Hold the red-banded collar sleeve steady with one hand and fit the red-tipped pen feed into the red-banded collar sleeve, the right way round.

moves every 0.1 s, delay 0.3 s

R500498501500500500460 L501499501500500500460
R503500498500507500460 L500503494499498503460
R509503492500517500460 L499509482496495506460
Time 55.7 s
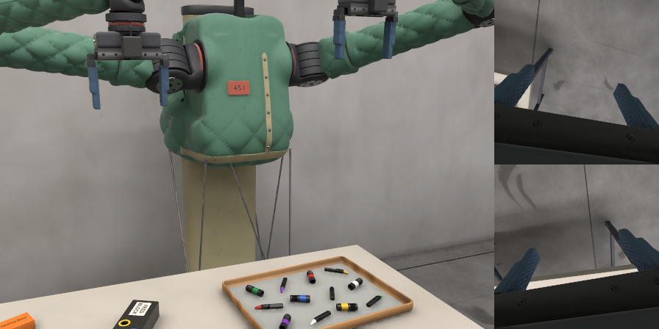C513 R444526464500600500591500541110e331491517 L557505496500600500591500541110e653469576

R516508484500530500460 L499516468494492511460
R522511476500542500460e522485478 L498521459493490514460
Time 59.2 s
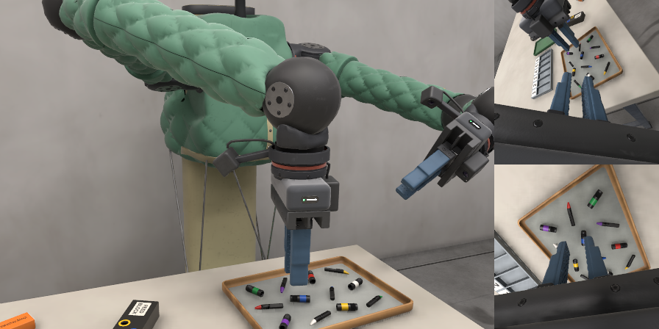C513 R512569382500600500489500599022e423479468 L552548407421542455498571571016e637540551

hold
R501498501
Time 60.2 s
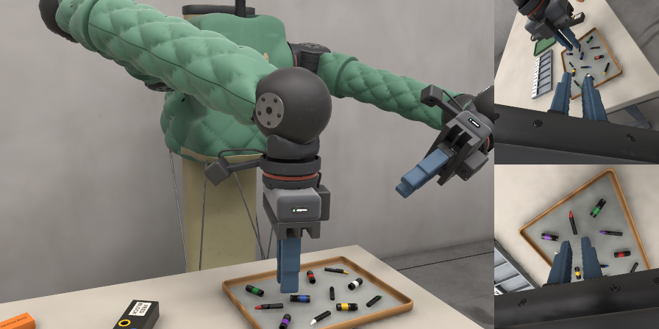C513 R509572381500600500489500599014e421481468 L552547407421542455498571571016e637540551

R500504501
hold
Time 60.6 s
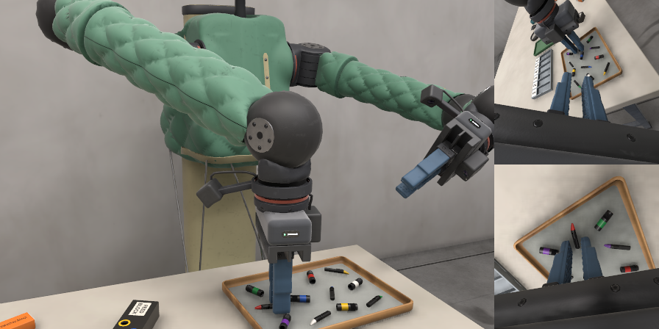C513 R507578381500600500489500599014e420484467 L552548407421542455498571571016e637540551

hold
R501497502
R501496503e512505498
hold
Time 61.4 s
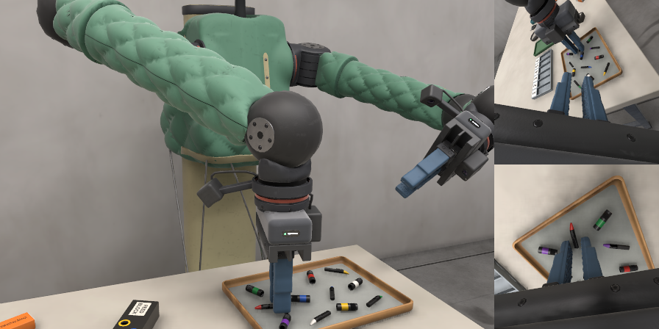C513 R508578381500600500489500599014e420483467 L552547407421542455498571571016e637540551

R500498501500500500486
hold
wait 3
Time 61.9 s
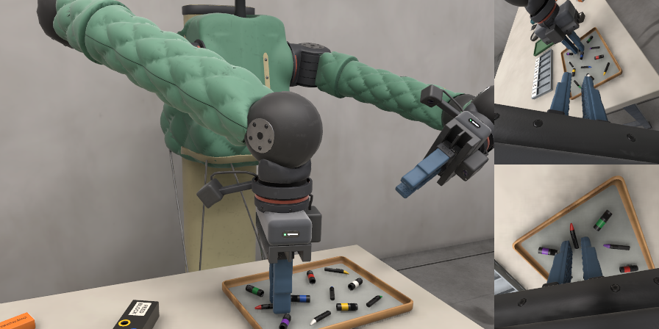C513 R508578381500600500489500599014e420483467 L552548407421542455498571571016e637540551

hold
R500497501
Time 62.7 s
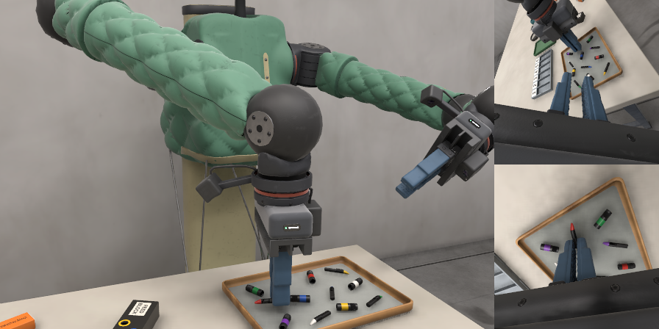C513 R507575381500600501485500599004e420482467 L552548407421542455498571571016e637540551

R504488504499449493500e503517496
R505488505499447492500e504516497
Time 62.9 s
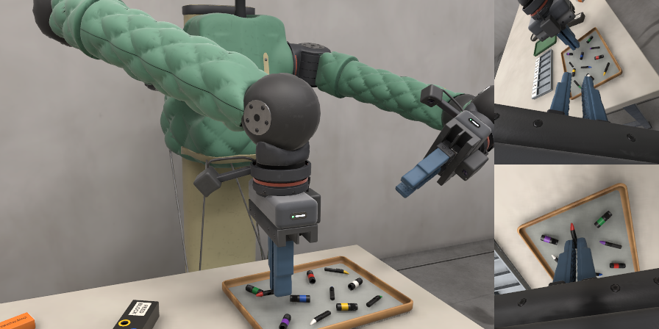C513 R508572381503600501466500594004e418483468 L552547408421542455498571571016e637540551

R506488507497448491500
R506490507496449490500
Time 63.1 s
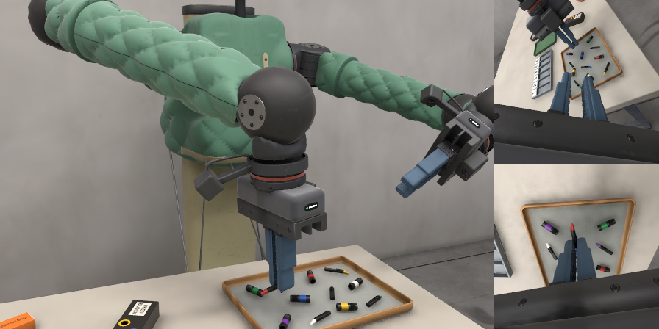C513 R508570381506600503436501577004e416485467 L552548407421542455498571571016e637540551

R507491508495448490500
R508492508494448490500
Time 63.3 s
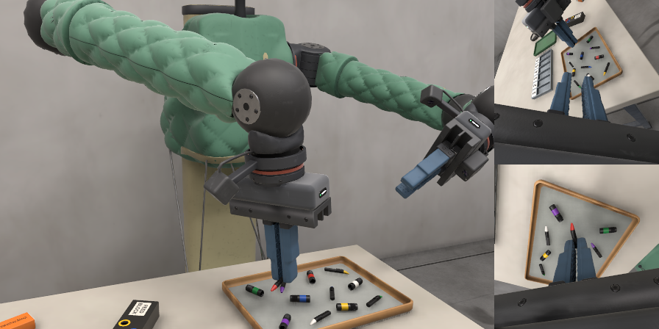C513 R509568382510599506412506546004e414487467 L552548407421542455498571571016e637540551

R509493509493449489500e507517496
R509493509492449488500 L499499500
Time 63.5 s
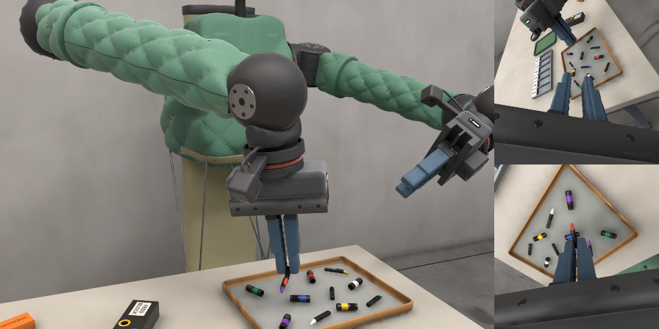C513 R511566383515599508402514511004e412489467 L552547407421542455498571571016e637540551

R509493510491450488500 L491501497
R509494510490451487500 L480504493e481502484
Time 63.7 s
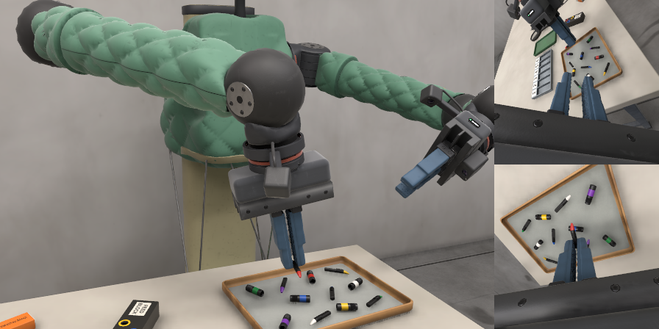C513 R512565385519598510406521473004e410492467 L552548407421542455498571571016e637540551

R509494509489450486500 L469508488
R509494509488450486500 L464509485
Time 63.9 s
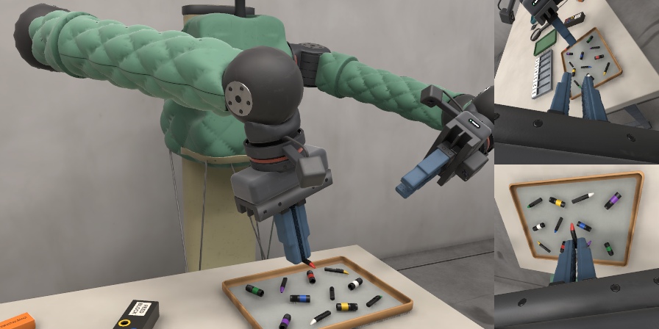C513 R514564386523597512425526439004e409494467 L552548407421542455498571571016e637540551

R509494509487452486500 L464511485
R509494509487454486500e509516497 L469510487
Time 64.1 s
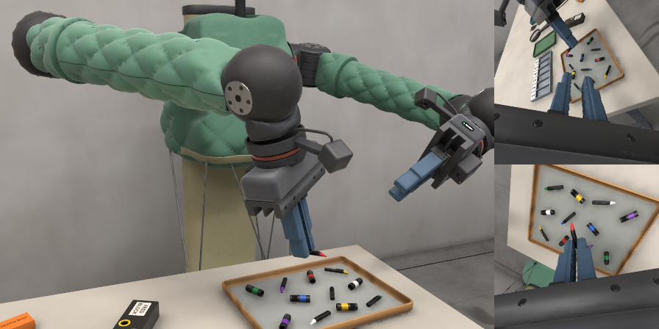C513 R516563388527595515454526415004e408497467 L548549406421542455498571571016e634540549

R508494508489462488500 L476508490
R506494506491473491500 L485505493
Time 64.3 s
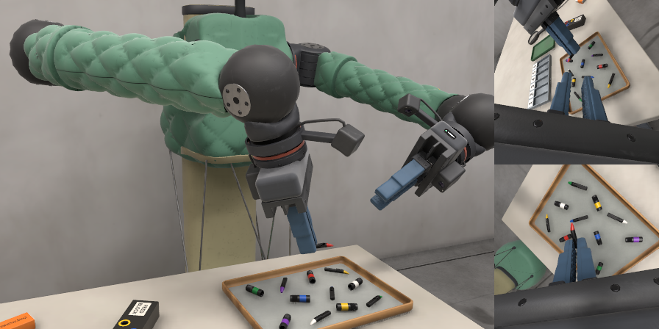C513 R518562390531594517491521403004e407501467 L540551402421542456498571571016e629540545

R503497504495486495500 L493502497
hold
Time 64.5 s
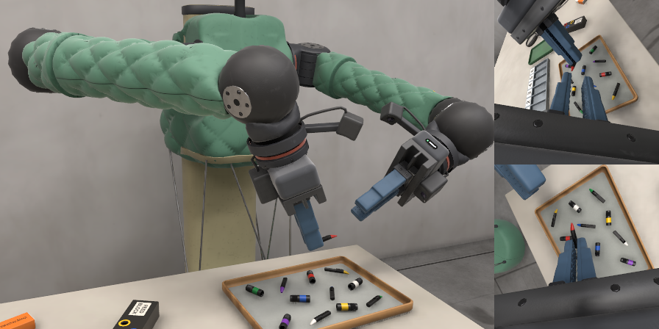C513 R519561391534592519525511404004e406503467 L533554399421542456498570571016e624542541

R501498502500499500500
hold
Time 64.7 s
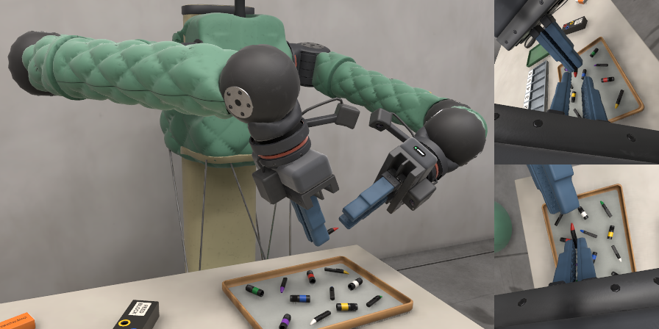C513 R521560392536591520546502411004e406505467 L530556397421542455498571571016e620542539

hold
R500498501 L500498502
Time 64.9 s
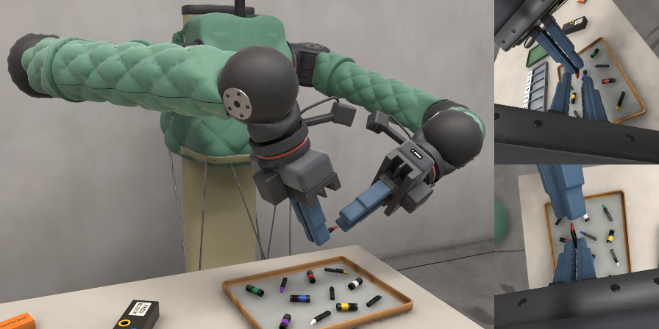C513 R521560393537591521549500413004e406505467 L529556396421542455498571571016e620542539

hold
L497500500
L492503496
L489505495e481504489
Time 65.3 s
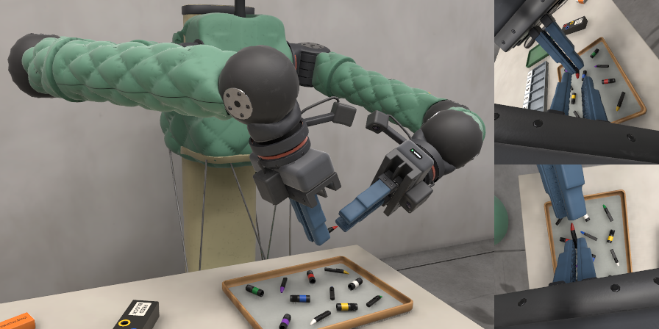C513 R521560393537591521549500413004e406505467 L529556397421542455498571571016e620542539

L491505495
L494502497
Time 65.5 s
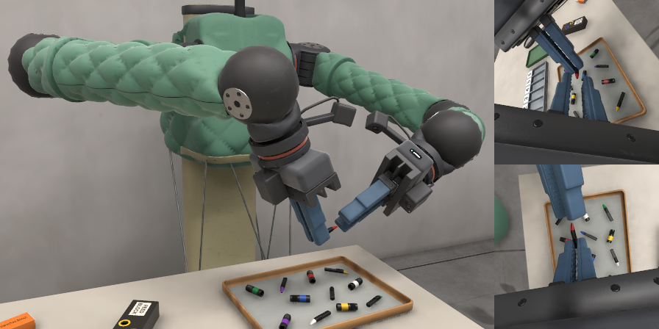C513 R521560393537591521549500413004e406505467 L528556396421542455498571571016e620543539

hold
hold
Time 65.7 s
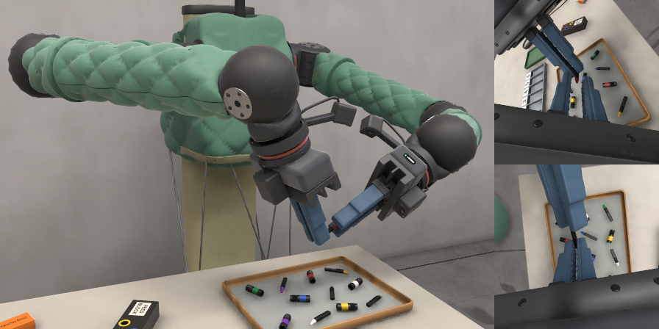C513 R521560393537591521549500413004e406506467 L526558395421542455498571571016e617543537

L501498502500500500484
hold
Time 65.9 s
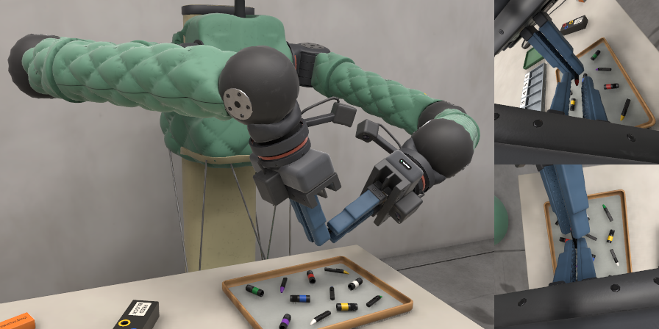C513 R521560393537591521549500413004e406506467 L524559394421542455498571571016e616543536

hold
hold
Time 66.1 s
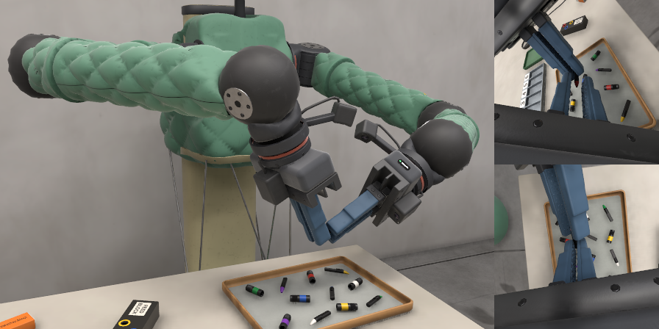C513 R521560393537591521549500413004e406506467 L524559394421542455498571571016e616543536

R501498501500500500511
hold
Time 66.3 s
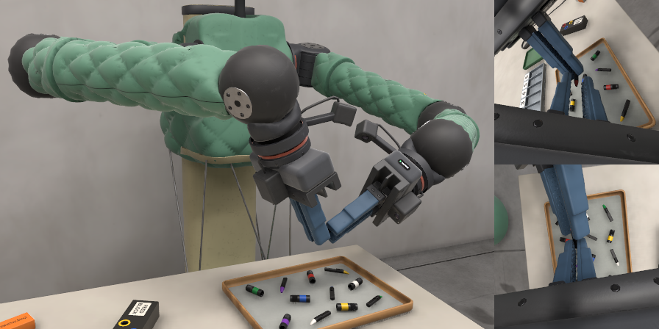C513 R521560393537591521549500413004e406506467 L524559394421542455498571571007e616543536

hold
hold
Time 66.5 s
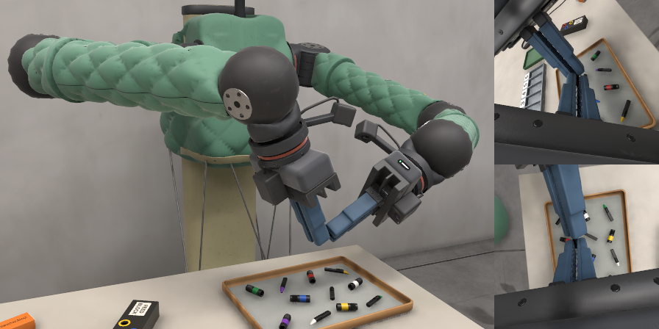C513 R521561393537591521549500413004e406506467 L524559394421542455498571571004e616543536

R499498501500500500507
R494501498
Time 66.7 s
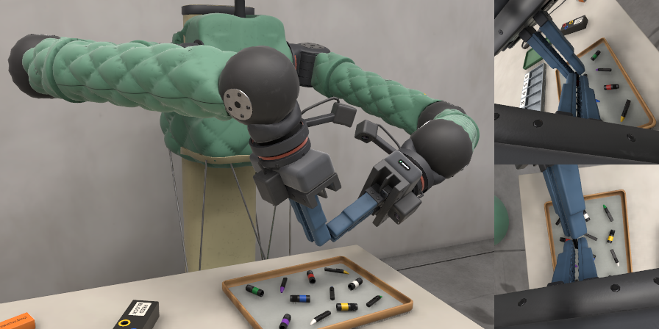C513 R521561393537591521550500413015e406506467 L524559394421542455498570571004e616543536

R488504495
R487505494
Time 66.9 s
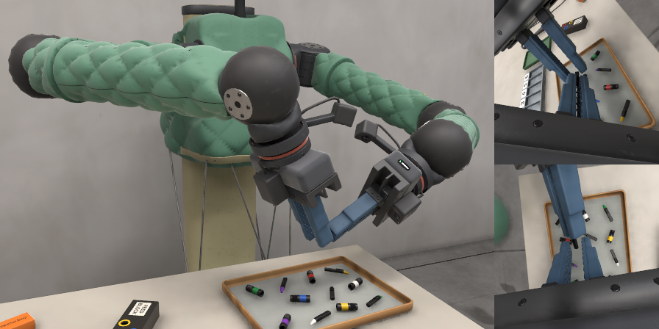C513 R521560393537591521550500413015e406506467 L524559394421542455498571571004e616543536

R489504495
R494502498
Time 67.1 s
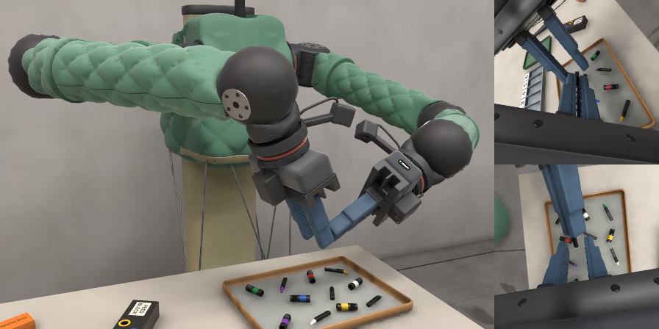C513 R520561392537591521550500413022e406506467 L524559394421542455498571571004e616543536

hold
hold
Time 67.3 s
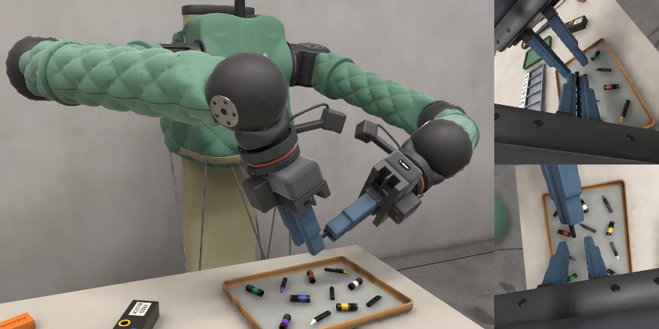C513 R517562390537590521550500413022e405507467 L524559394421542455498570571004e616543536

hold
R501499504502508504500 L512493507505497503500
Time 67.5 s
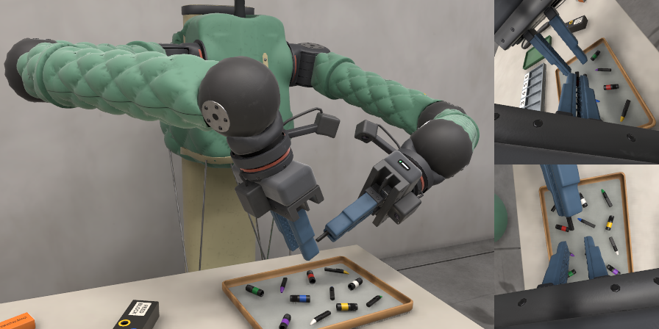C513 R515563390537590521549500413022e404507467 L524559394421543455498570571004e616543536

R502500506504518508500 L525488513510494506500
R503501510506529512500e511491498 L538482519514492509500e522495512
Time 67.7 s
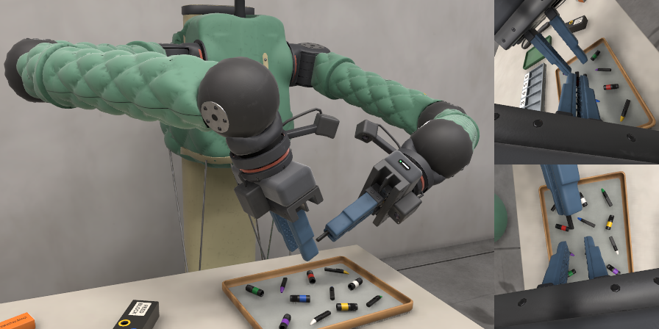C513 R515563390537590521550500413022e404507467 L524559394421542455498571571004e616543536

R503501512508538514500e512487498 L542481522517491510500e525492515
R503503513508543516500 L543480521518491510500e524491516
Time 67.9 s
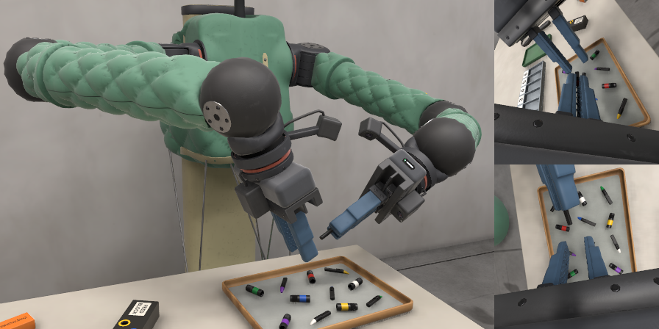C513 R516564390535591521543504410022e404507467 L528558395421543455494567574004e617543537

R504504513508546516500 L538483519516492509500e520492514
R503504513506547515500 L530486515513494507500
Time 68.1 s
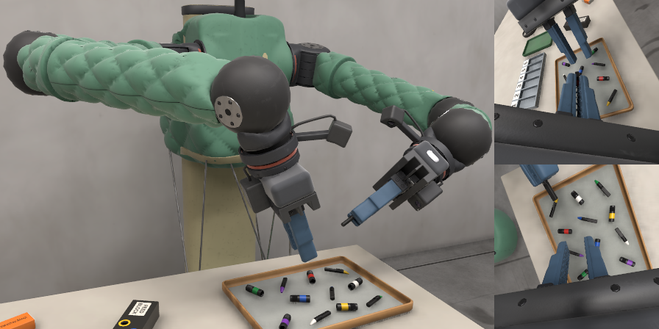C513 R516565392531594517520512403022e404504467 L536554399421542455485558580004e624541541

R503504513504547514500 L521490511509496505500
R503503514503548513500 L510493507505498503500
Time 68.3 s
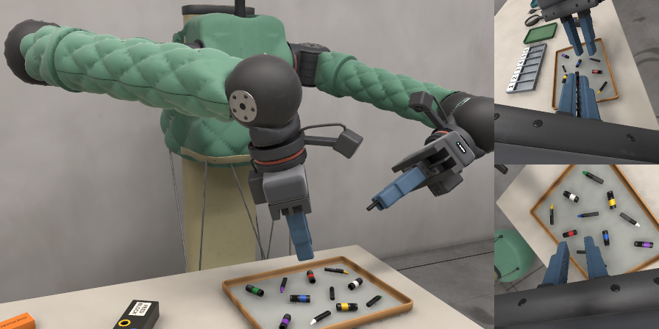C513 R517566395525596514486518403022e404500468 L544551403421542455475545586004e631538546

R504503514502547512500
R504503513500546511500e521486498
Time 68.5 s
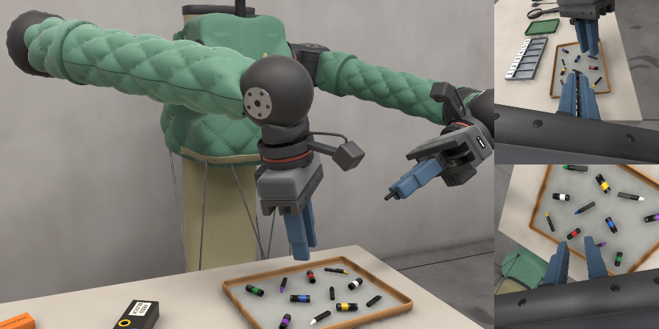C513 R517567397519598510452518414022e405496468 L550548406421542456470536588004e636535549

R503503512499545510500
R502501511498536508500 L501498501
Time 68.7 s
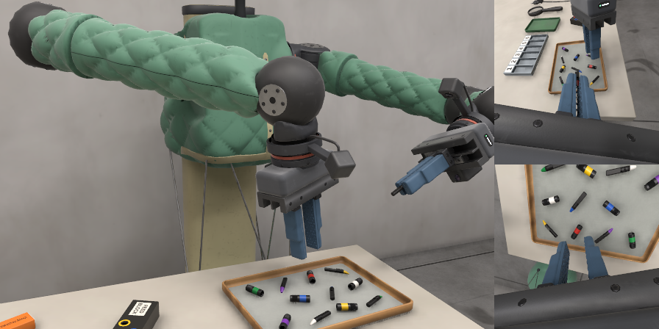C513 R518568400513599507424514436022e407493468 L552548407421542456468534589004e638535551

R502501509498526506500
R501499504499514503500
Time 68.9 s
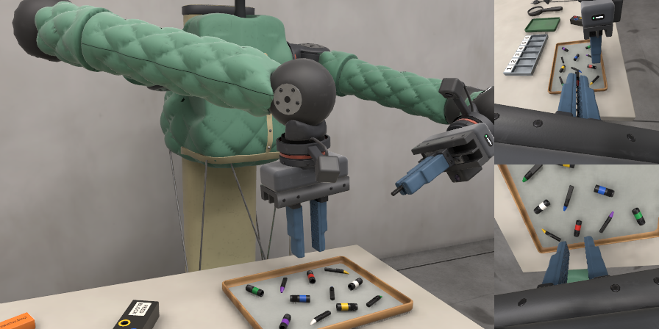C513 R519569402507600503407507465022e409489468 L552548407421542456468534589004e638535551

hold
hold
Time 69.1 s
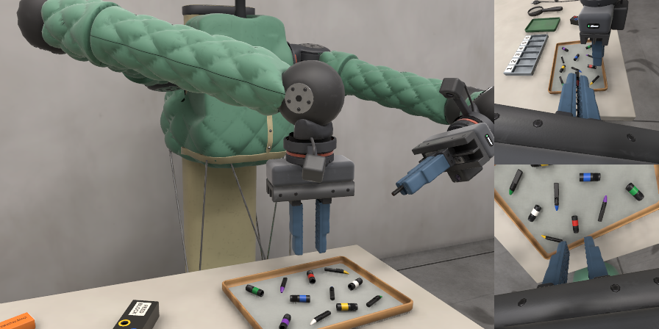C513 R519570404502600501401502488022e411486468 L552548407421542456468534589004e638535551

hold
R501498502
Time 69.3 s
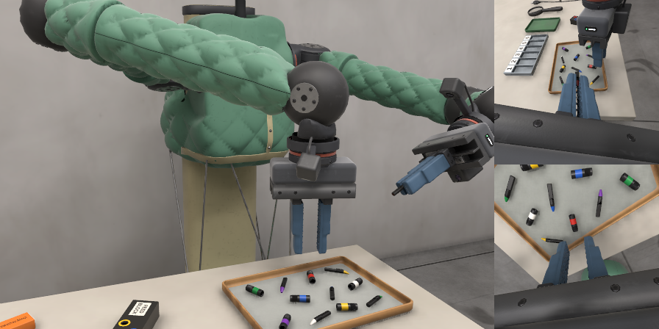C513 R519570405500600500400500496022e412485468 L552548407421542456468534589004e638535551

hold
R501498502 L501498502
hold
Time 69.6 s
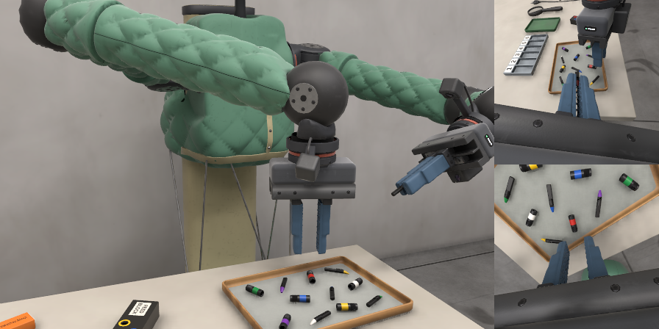C513 R519570404500600501400500496022e412485468 L552548407421542456469534589004e638535551

R501498502
L500498502
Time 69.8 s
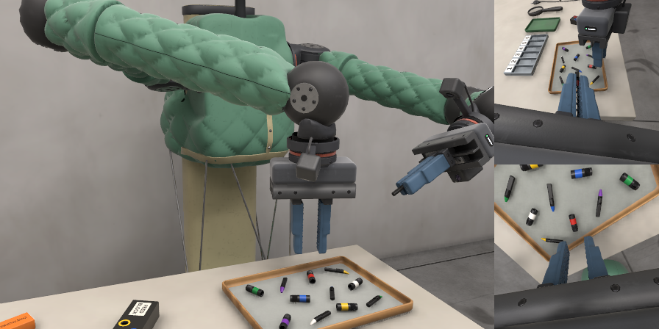C513 R520570405500600500400500496022e412485468 L552548407421542456468534589004e638535551

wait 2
R500507494500500500495
R500515488
R500519490
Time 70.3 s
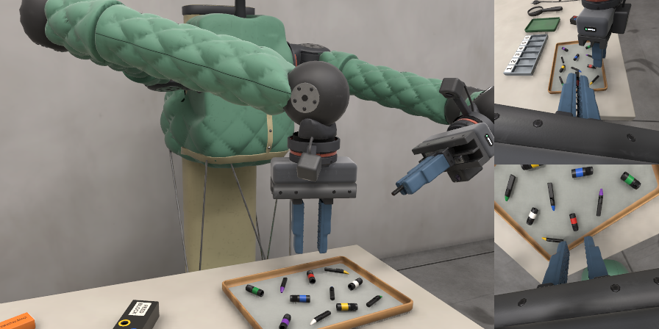C513 R520570405500600501400500496022e412485468 L552548407421542456469534589004e638535551

R501515497
R500507501
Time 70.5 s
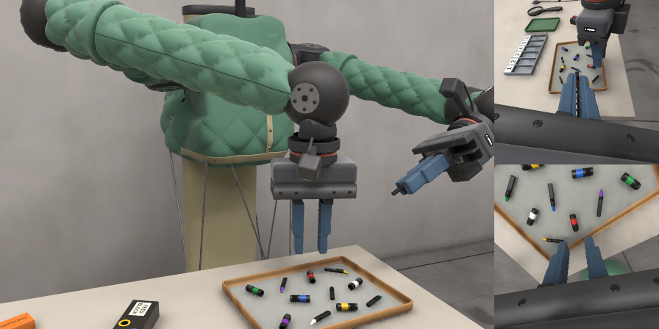C513 R520571404501600500400501496017e413485468 L552547407421542456469534589004e638535551

R500500502499501500500
hold
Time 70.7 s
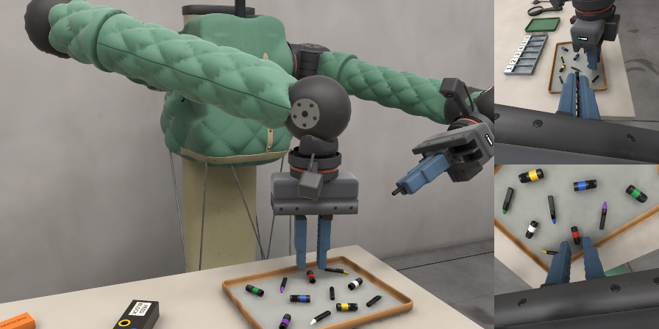C513 R520576401500600501400500496017e415488467 L552548407421542456468534589004e638535551

hold
hold
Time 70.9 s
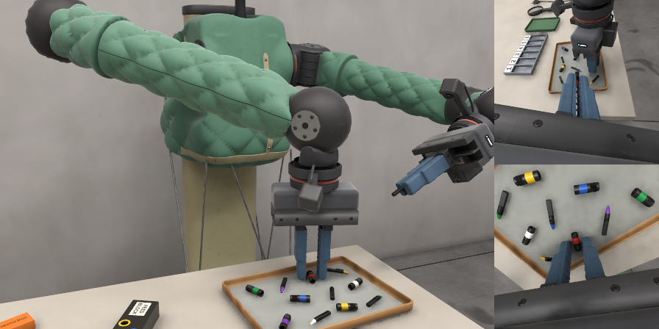C513 R520578401500600501400500496017e415489467 L552548407421542456469534589004e638535551

hold
R500498500
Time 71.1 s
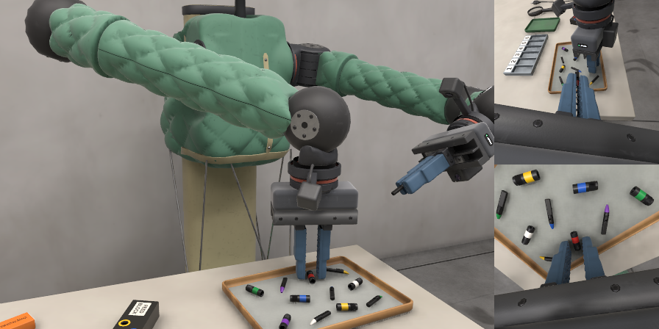C513 R520578401500600500400500497017e415489467 L552547407421542456469534589004e638535551

hold
R500498501
hold
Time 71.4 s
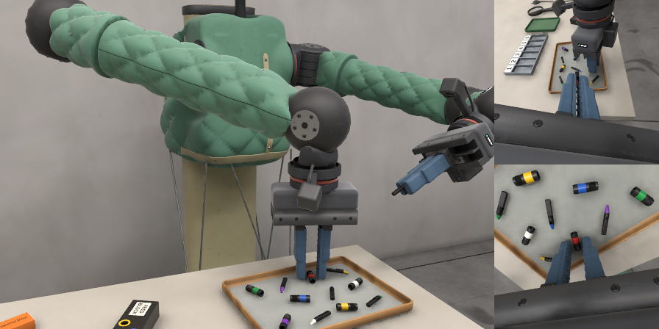C513 R520578401500600500400500497017e415489467 L552548407421542456468534589004e638535551

R500499501
hold
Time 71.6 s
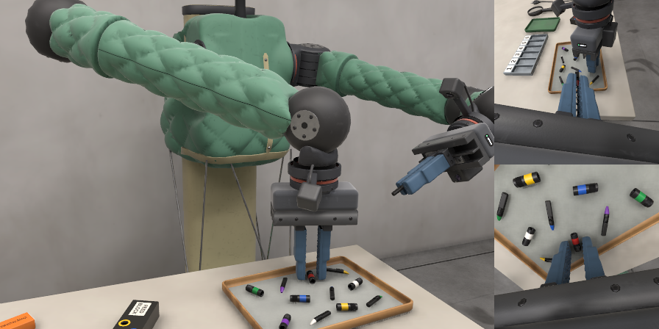C513 R520578401500600500400500497017e415489467 L552548407421542456469534589004e638535551

R500498501500500500483
hold
hold
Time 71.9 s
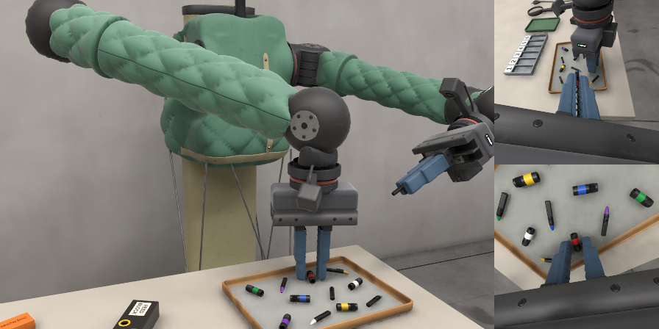C513 R520578401500600500400500497017e415489467 L552548407421542456469534589004e638535551

hold
R500494502500499500500
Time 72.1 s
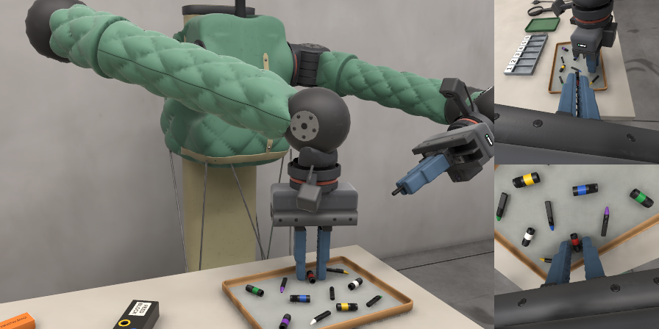C513 R520578401500600500400500497010e415489467 L552548407421542456468534589004e638535551

R500486502500497500500
R501480501500488498500e506499499
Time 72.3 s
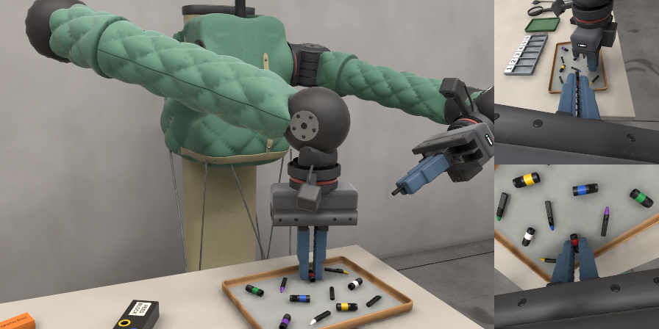C513 R520578401500600500400500497008e415489467 L552548407421542456469534589004e638535551

R502481501502475495500
R502482501502464492500
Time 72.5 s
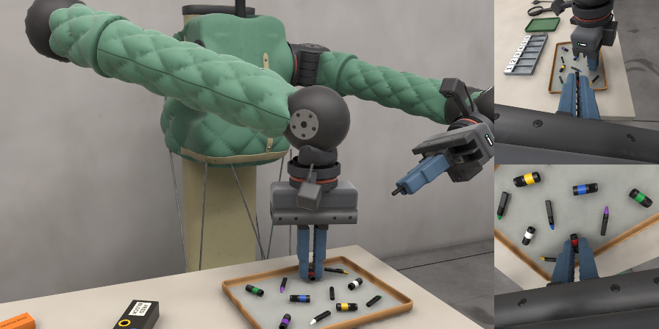C513 R519577401500600501400501496008e415489467 L552548407421542456469534589004e638535551

R502482500501455490500
R502480498500452488500 L496501499
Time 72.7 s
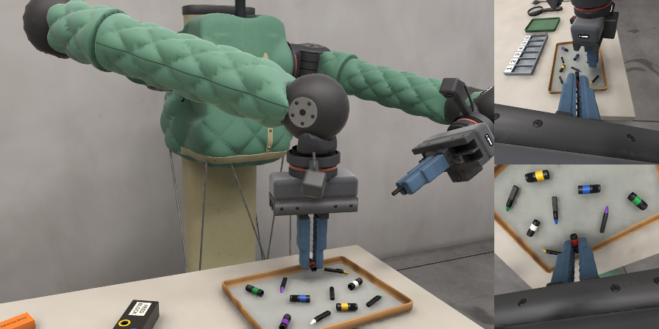C513 R520573401502600501401502484008e414488467 L552548407421542456469534589004e638535551

R502480496499450487500e502517497 L488507494
R502480494497450486500 L479515489
